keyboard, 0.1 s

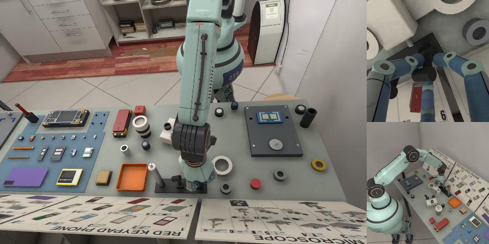R -31 637 254, 0 100 -1, 44 0 -90, 15, tips 0 -15 147, 15 9 147, -13 7 147. Base. Camera 1514, -10 79 61, 99 13 0

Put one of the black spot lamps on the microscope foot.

> x9 thumb 0 3 0 index -1 -2 0
